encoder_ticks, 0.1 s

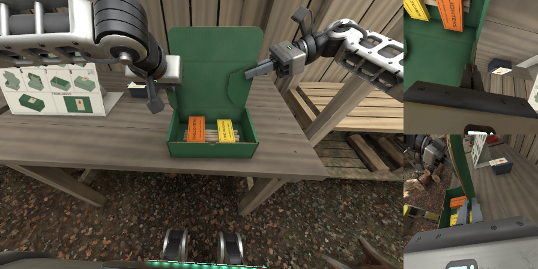R joints 83 46 -73 76 -38 71 -69, 521 -117 1034, -3 92 -40, 100 3 0, 7. L joints 105 41 -91 123 -115 85 82, 472 111 1009, 65 -3 -76, 4 100 0, 2. Torso joints 339. Base. Head 3 48. Camera 118 3 1210, 66 3 -75, 4 -100 0
2988,2575,1219,2914,1621,2852,1261,7,3244,2509,1018,3448,735,3013,2977,2,339,0,0,2048,2077,2599

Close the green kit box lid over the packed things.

2986,2574,1217,2915,1619,2848,1263,0,3240,2541,1028,3457,752,2976,2910,36,338,0,0,2048,2077,2599
